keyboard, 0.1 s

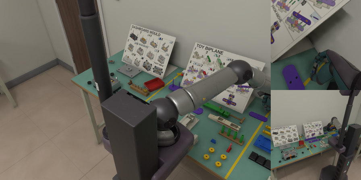R 666 911 902, 0 100 3, 25 -3 97, 38, tips 15 20 124, 23 73 125, 6 73 125, -10 41 58, -22 41 53. Base. Camera 941, -5 63 78, 100 8 0

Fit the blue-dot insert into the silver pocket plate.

> a4 r23 s4 x15
